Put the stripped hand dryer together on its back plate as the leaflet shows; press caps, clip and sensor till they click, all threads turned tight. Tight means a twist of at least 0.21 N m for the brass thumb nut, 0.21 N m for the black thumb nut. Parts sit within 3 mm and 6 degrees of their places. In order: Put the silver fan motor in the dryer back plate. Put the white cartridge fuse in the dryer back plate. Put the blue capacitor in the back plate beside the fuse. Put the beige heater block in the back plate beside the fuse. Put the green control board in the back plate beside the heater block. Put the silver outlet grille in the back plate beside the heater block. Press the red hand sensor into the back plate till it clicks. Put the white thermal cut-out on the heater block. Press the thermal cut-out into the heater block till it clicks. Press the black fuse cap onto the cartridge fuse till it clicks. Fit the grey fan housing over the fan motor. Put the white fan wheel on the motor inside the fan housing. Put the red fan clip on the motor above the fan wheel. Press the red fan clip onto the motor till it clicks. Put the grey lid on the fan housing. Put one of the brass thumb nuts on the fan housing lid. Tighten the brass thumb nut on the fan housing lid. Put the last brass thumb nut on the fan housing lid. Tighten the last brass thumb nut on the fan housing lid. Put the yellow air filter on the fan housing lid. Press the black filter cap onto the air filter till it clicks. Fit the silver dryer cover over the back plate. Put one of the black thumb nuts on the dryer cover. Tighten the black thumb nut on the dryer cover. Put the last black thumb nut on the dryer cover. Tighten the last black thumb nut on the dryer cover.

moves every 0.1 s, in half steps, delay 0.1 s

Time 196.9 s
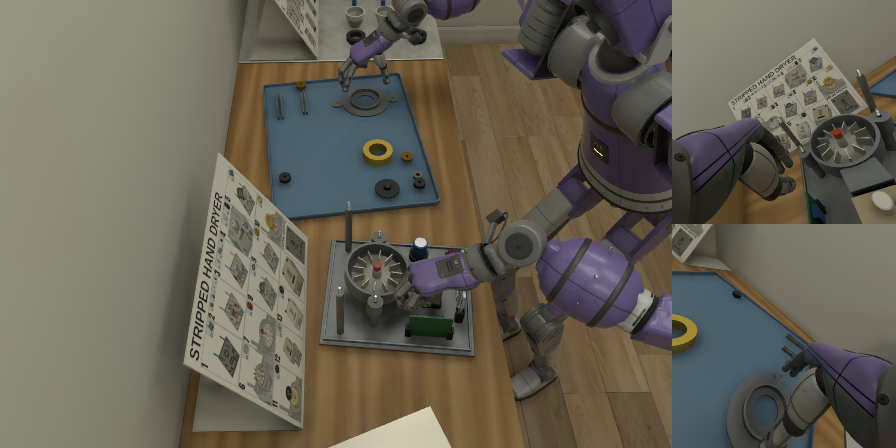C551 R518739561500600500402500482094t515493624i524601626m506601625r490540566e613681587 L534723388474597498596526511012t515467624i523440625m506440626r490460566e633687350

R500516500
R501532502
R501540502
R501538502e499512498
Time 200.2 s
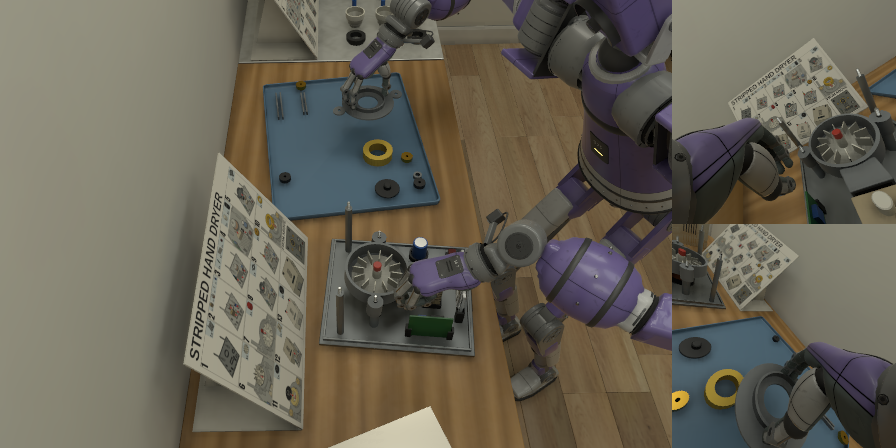C551 R518723526499600501412500452074t515503625i524592626m506592625r490543556e598678588 L534723388474597498596526511012t515467624i523440625m506440626r490460566e633687350

R501442374497466499500e392468476
R499448375498466501500
R499454371498466501500
R500460370500466500500
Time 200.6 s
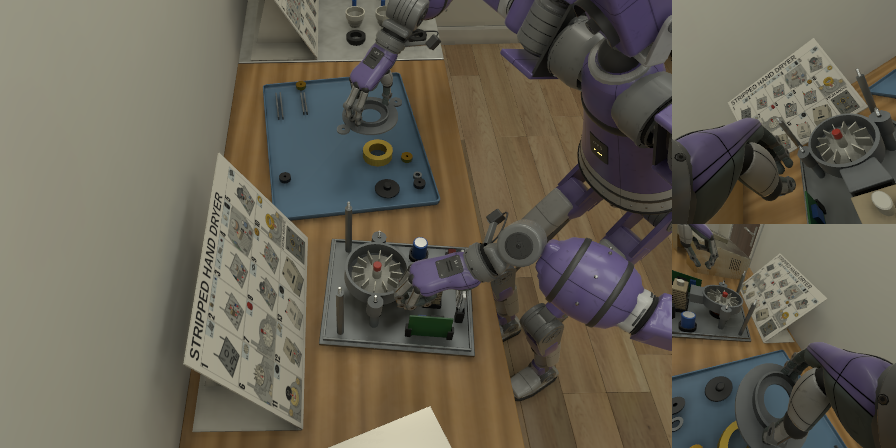C551 R519712500499600501426500433074t515503625i524592626m506592625r490543556e577671583 L534723388474597498596526511012t515467624i523440625m506440626r490460566e633687350

R501468367499466498500
R499474368498466501500e398450418
R499482363498464501500e403452407
R498488366498464501500e414458398
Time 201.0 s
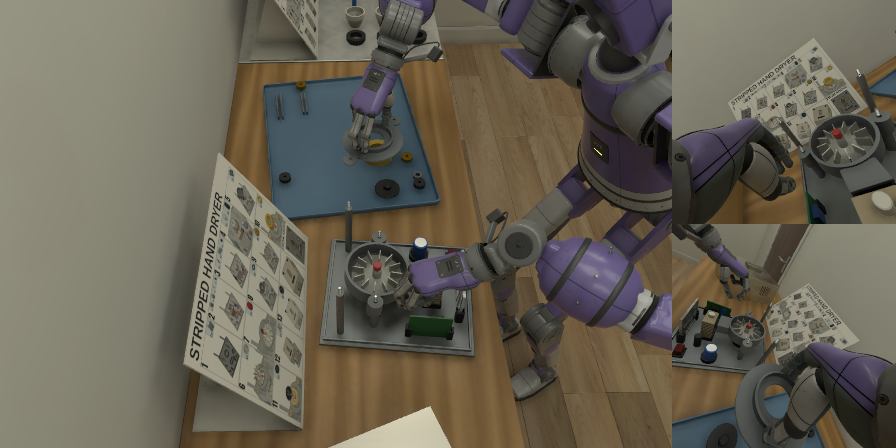C551 R519705473499600500445500417074t515503625i524592626m506592625r490543556e553661568 L533722388474597497596526511012t515467624i523440625m506440626r490460566e633687350

R500498362500464500500e419470388
R499502363498464501500e432474382
R499508363498464501500
R498508366498466501500
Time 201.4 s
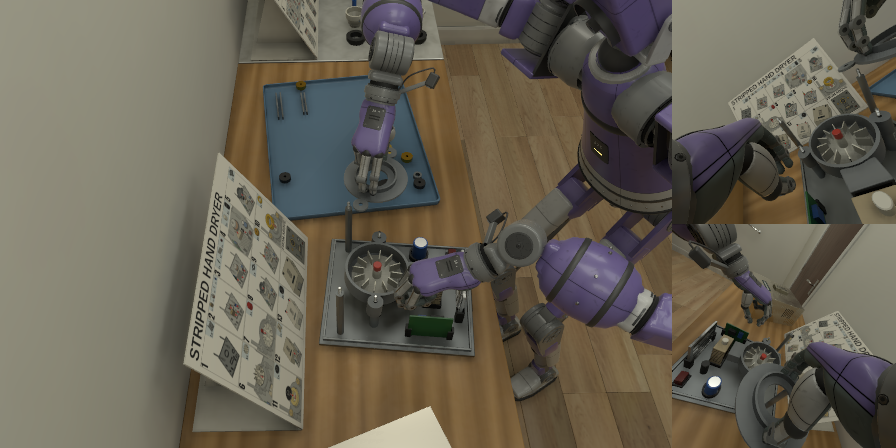C551 R519705445500600501468500405074t515503625i524592626m506592625r490543556e537654545 L533723388474597498596526511012t515467624i523440625m506440626r490460566e633687350

R499512363498464501500
R499520371498466501500e474516377
R498548397498472501500e483532395
R498572433498482501500e491540430
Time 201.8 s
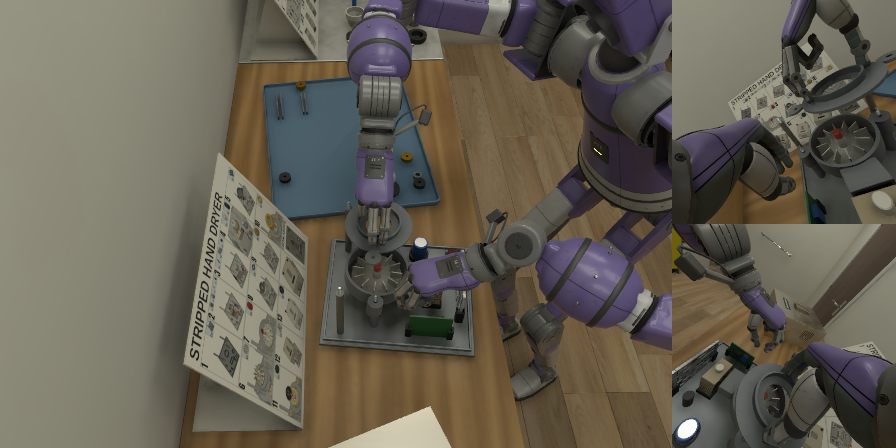C551 R519708418500600500492500400074t515503625i524592626m506592625r490543556e529655519 L534723388474597498596526511012t515467624i523440625m506440626r490460566e633687350

R498576471
R497562492
R497536502
R497514502498500501500
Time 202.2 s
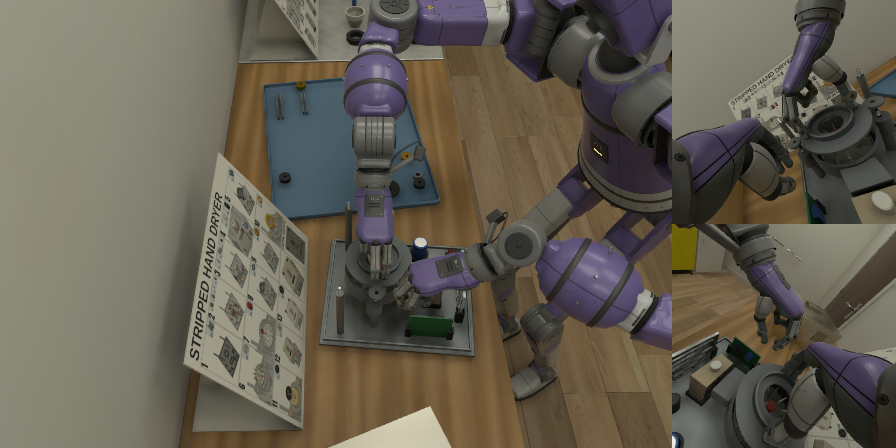C551 R519721412500600500497500400074t515503625i524592626m506592625r490543556e527662509 L533723388474597498596526511012t515467624i523440625m506440626r490460566e633687350

hold
hold
hold
R498504501
R499508503t500525499m501487499
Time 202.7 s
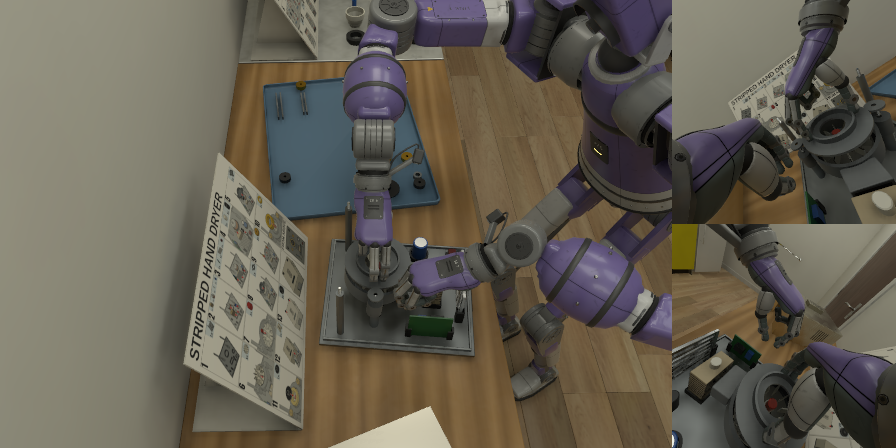C551 R519723412499600499497499400074t515503625i524592626m506592625r490543556e527664509 L534723388474597498596526511012t515467624i523440625m506440626r490460566e633687350

R499510503
R498508501
R500508500
R500508500
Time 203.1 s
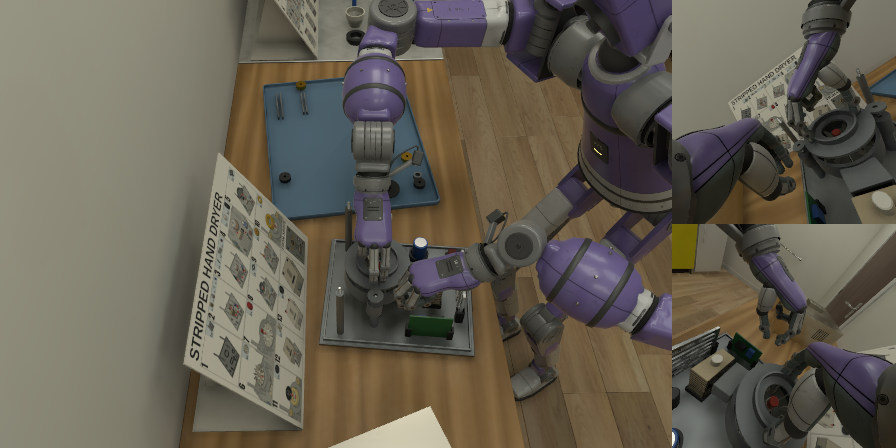C551 R518724412499600499497499400074t515503625i524592626m506592625r490543556e527665509 L534723388474597498596526511012t515467624i523440625m506440626r490460566e633687350

R500508500
R498508501
hold
hold
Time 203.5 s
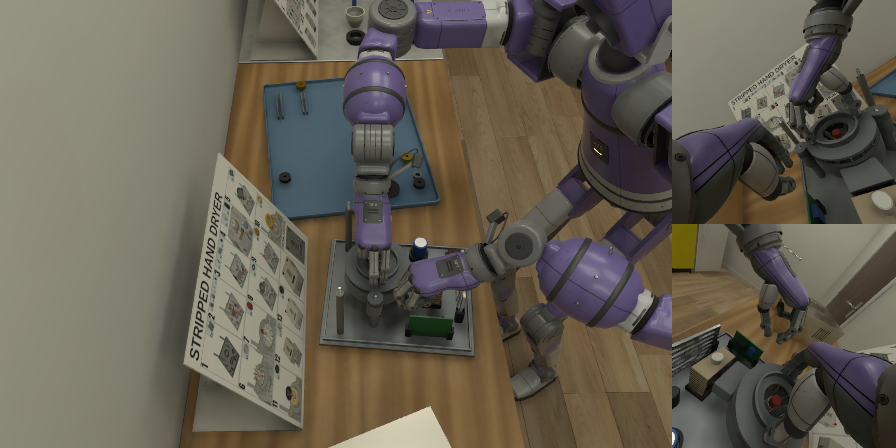C551 R519726412499600499497499400074t515503625i524592626m506592625r490543556e527665509 L534723388474597498596526511012t515467624i523440625m506440626r490460566e633687350

hold
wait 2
R500506500
R500510500
R500512500
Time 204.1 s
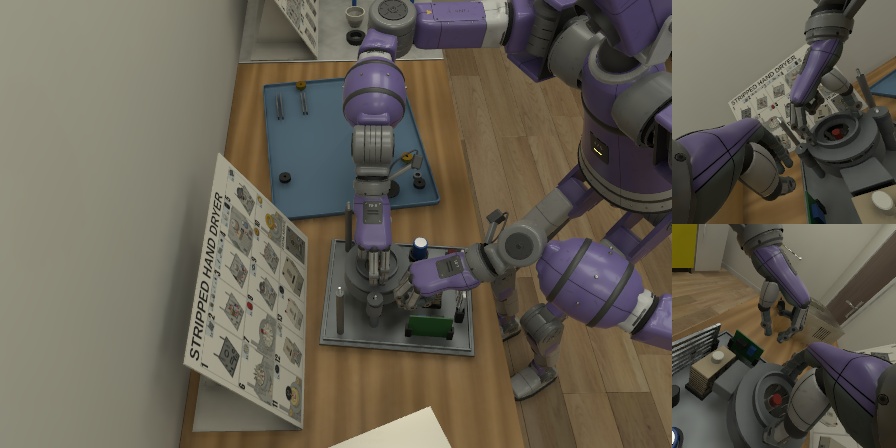C551 R518727412499600499497499400074t515503625i524592626m506592625r490543556e527666509 L534723388474597498596526511012t515467624i523440625m506440626r490460566e633687350

R500510500
hold
hold
hold
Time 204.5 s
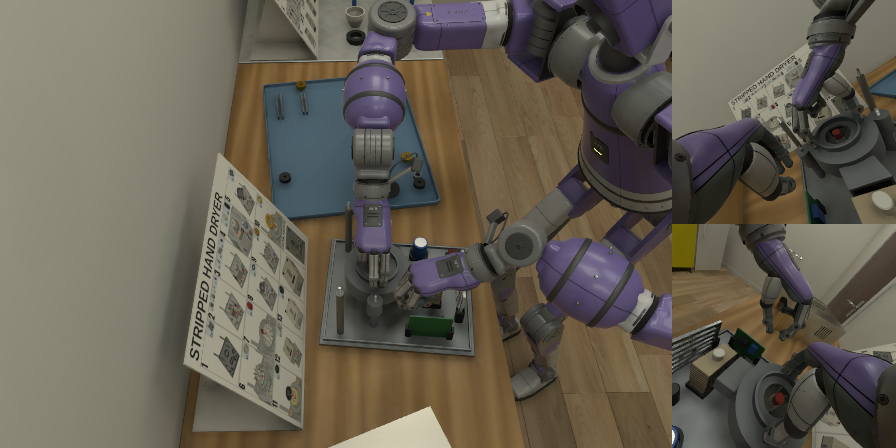C551 R519728412499600500497500400075t515503625i524592625m506592625r490543556e527667509 L534723388474597498596526511012t515467624i523440625m506440626r490460566e633687350

Rt500512500i499494500m500494499
Rt500499500i500499500m500499500
Ri500501500m500501500
Rt500499500i500501500m500501500
Rt500499500i500502500m500502500
Rt500498500i500503500m500503500
Rt500493500i500506500m500507500r500499504
Rm500508500r500498506
Rm500507500r500497507
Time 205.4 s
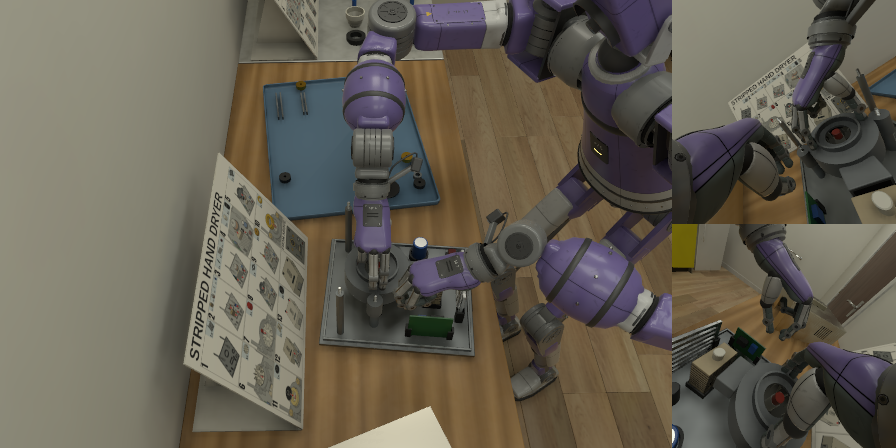C551 R518728412499600499497499400088t515496625i524599625m506598625r490542558e527667509 L534723388474597498596526511012t515467624i523440625m506440626r490460566e633687350

Ri499501500m500504500r500499505
R500486500r500500504 L491492496499490498500t500502500i500498500m500498500
R500462500e500478500 L474478493501476494500
R500448500497500499500t500501500i500499500e500472504 L458466489504460491500t500504500i500496500m500496500
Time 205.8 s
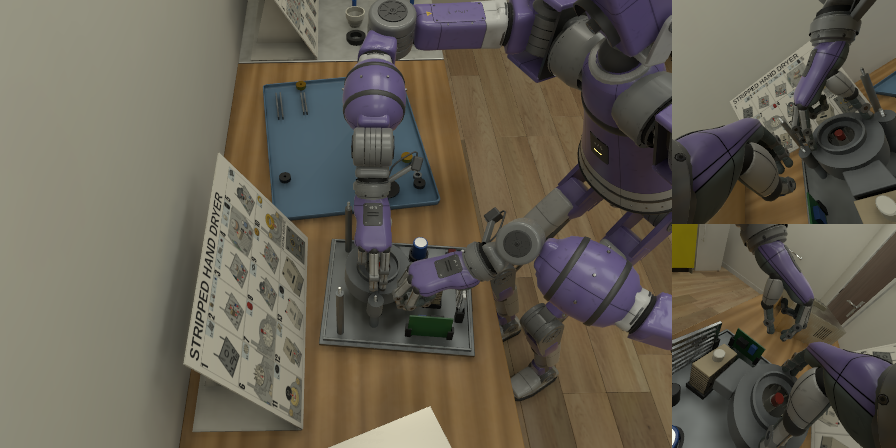C551 R519727412499600499497499400094t515493624i524601625m506604625r490540565e527667509 L532722387475597496596525515014t515468624i523439625m506439626r490460566e632687350

R506456501496502500500t500509502i500495501m500495501 L446458487505450490500
R511472502491504501500t500502500i500498500m500498500 L440454484505444490500t500505500i500496500m500495500
R511486502489506502500t500502500i500497500m500495500 L437456483507442489500t500503500
R514494503488506500500t500500499i500497500m500496500 L439460482507440489500t500504500i500496500m500495500
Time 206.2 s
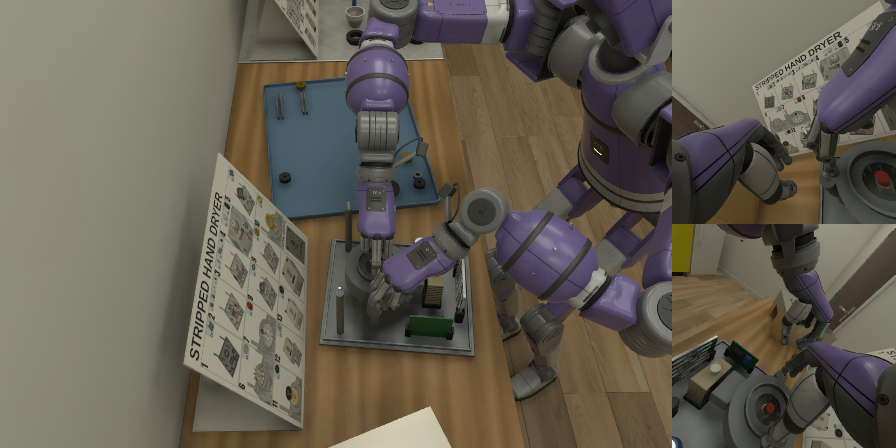C551 R520719412499600495495495400086t515498625i523597626m506601626r490541566e527662512 L522713384484599494586517549023t515472624i523434625m506434626r490460566e615686355

R515498502488506500500t500502500i500496500m500495500 L439466482507442489500t500503500
R517500504488506500500t499503500i500496500m500495500 L438470480508440490500t500504500i500496500m500496500e410462567
R514502503489504502500t499503500m500495500 L438478480508442490500t500504500i500496500m500497500
R514502503488504500500i500497500m500495500 L438482480507442493500t500505500i500495500m500496500
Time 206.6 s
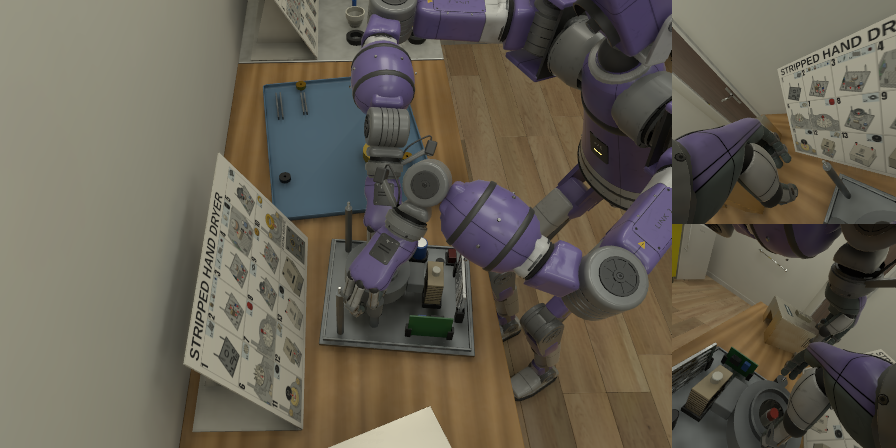C551 R523718413498599487491487401079t515500625i523592626m506595625r490541566e527662516 L510707380495600496560507580032t515476624i523430625m506429626r490460566e596680367

R515502502488506500500t500503500i500497500m500495500 L442488480507446493500
R515502502488506500500i500497500m500495500 L457490485507458496500
R515502502489506502500t500503500i500497500m500495500 L481494493502480499500
R515502502489504502500t500507500i500497500m500495500
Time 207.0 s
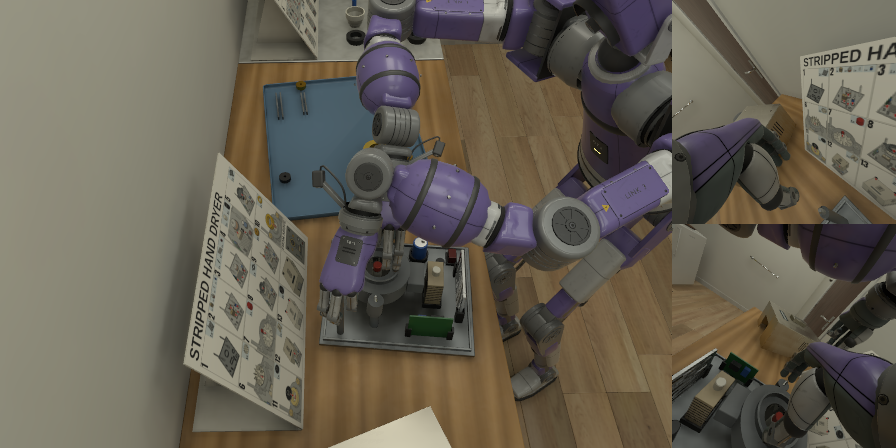C551 R526719413496598479488479403071t515503625i523589626m506588625r490541566e528664520 L500704377500600501531499595039t515480624i524426625m506426626r490460566e581672384

R515502502489504502500t500508500i500496500m500495500e502514518
R515504502487506501500t500509500m500495500e502516515 L499502498
R515506502488506500500t500502500i500496500m500495500e503526519
R515504502489506502500t500502500i500496500m500495500e504532517
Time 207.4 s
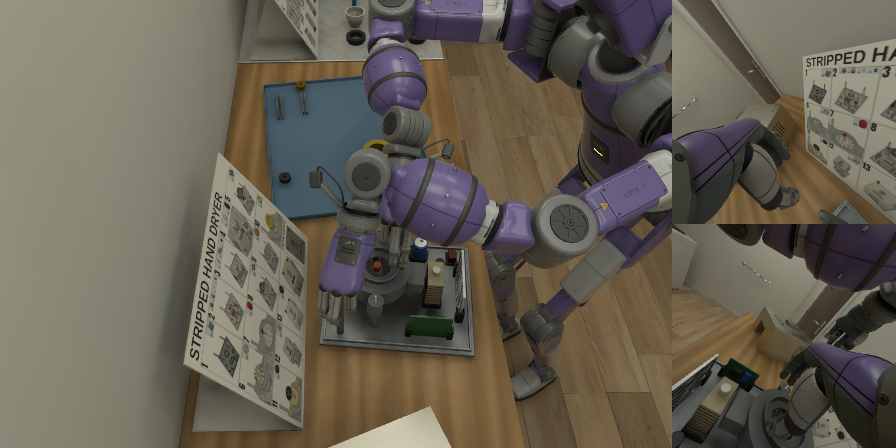C551 R529719413494596471484471406056t515512625i523585626m506582626r490541566e528667523 L500704377500600500530500595040t515480624i524426625m506426626r490460566e580672385

R515504502489506502500t500503500i500496500m500496500
R515504502488506503500i500496500m500495500
R514506503488506503500t500503500i500495500m500496500
R514506503489504502500t500504500i500495500m500495500
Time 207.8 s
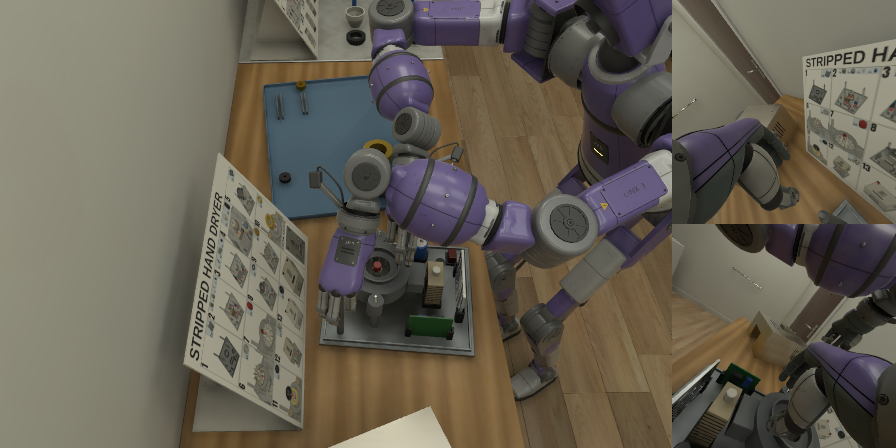C551 R531720413492593465481464408049t515514625i523580626m506577626r490541566e529674526 L500704377500600500531500595040t515480624i524426625m506426626r490460566e580672385

R515506502489504502500t500504500i500495500m500496500
R515506502488506503500t500505500i500494500m500495500
R515506502488506503500t500505500i500494500m500496500
R515506502488506503500t500505500i500494500m500495500
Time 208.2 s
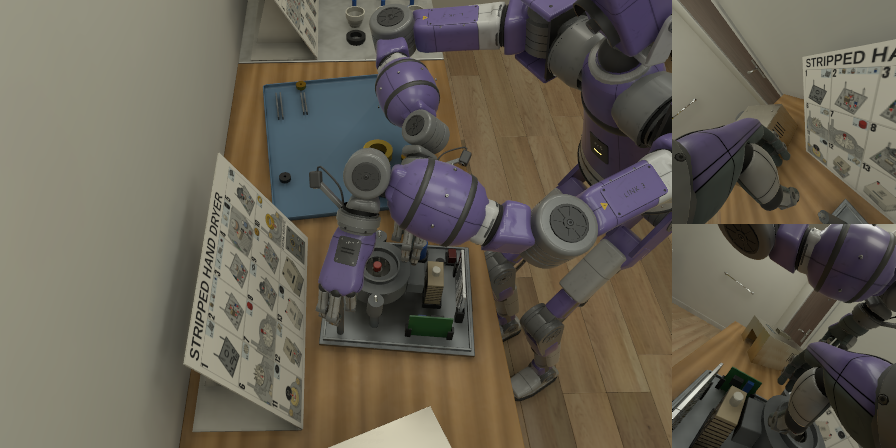C551 R535721413488590457478456413037t515519625i523573626m506570626r490541566e531682529 L500704377500600500531500595040t515480624i524426625m506426626r490460566e580672385

R515506502489506502500t500506500i500494500
R515508502489506502500t500506500i500494500m500495500
R515508502488504503500t500506500i500495500
R515508502488504503500t500506500i500494500m500495500
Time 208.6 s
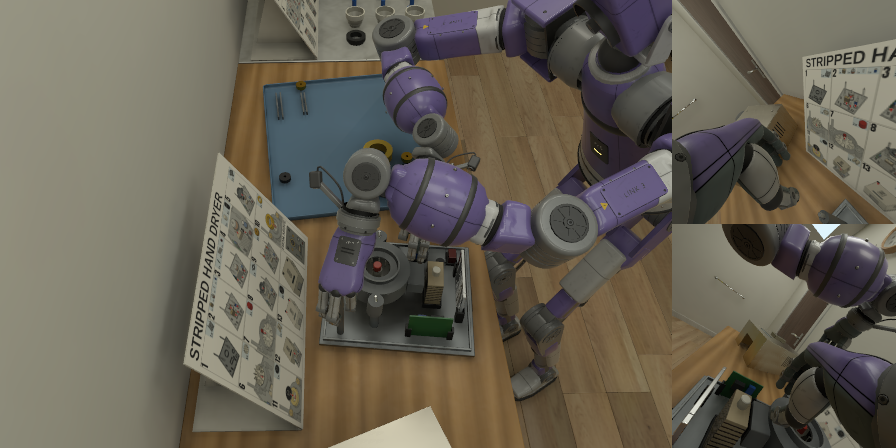C551 R538722413485586451476449418024t515526625i523565626m506565626r490541566e533690531 L500704377500600500531500595040t515480624i524426625m506426626r490460566e580672385

R515506502489506502500t500506500
R513504501492506503500t500507498i500496499m500496499
Rt500502500i500499500m500499500
R502500499498500501500
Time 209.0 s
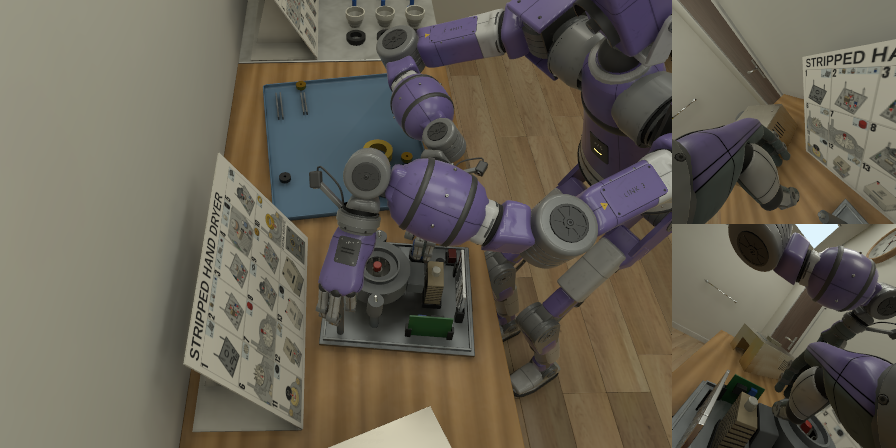C551 R540723414482582446474443422011t515534624i523559625m506560625r490541566e536697532 L500704377500600500531500595040t515480624i524426625m506426626r490460566e580672385

Rt500499500
hold
B500499496
B498495485
B497489470
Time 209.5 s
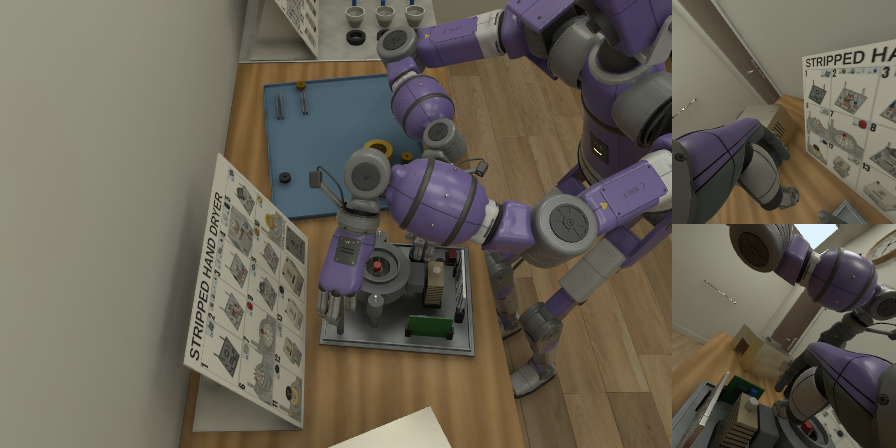C551 R540723414482582446474443422012t515534624i523560626m506560626r490541566e537697533 L500704377500600500531500595040t515480624i524426625m506426626r490460566e580672385

B495483454
R499500506 B493479441
B491476431
B491474425
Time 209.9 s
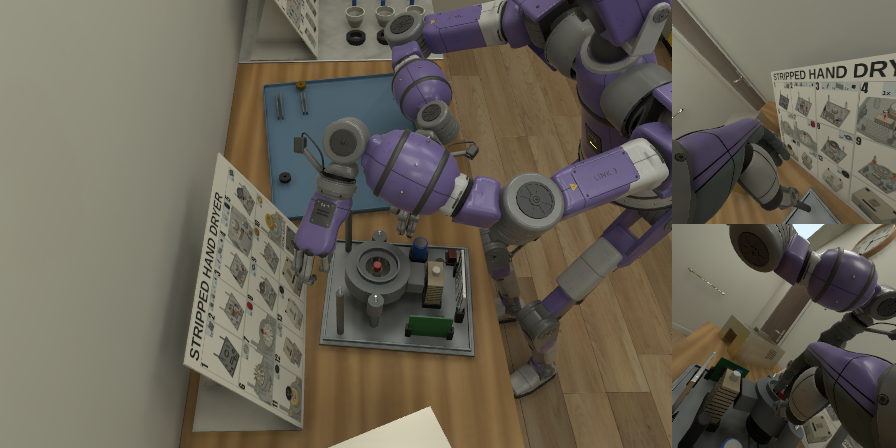C551 R533723432476582448465443426012t515533624i523560626m506560626r490541566e543697551 L488704400500600500542500591040t515480624i524426625m506426626r490460566e569672399

B491474425
B491475428
B492477434
B494481445
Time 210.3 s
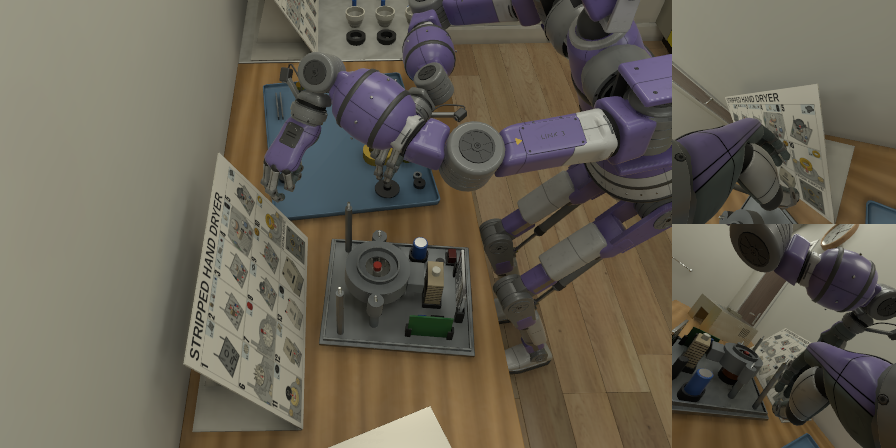C551 R525723468465582455450443435012t515533624i523560626m506560626r490541566e561697581 L475704446500600500560500580040t515480624i524426625m506426626r490460566e554672428

B495485456
B497491473
B499496487
B501496489
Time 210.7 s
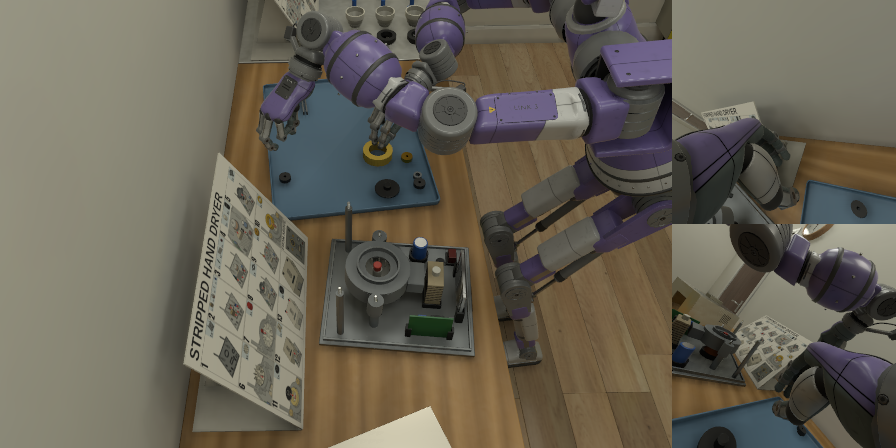C551 R525723489460582459443443442012t515533624i523560626m506560626r490541566e574697598 L472704474500600500569500572040t515480624i524426625m506426626r490460566e548672447

B503492478
B504485460
B505479445
B505475434
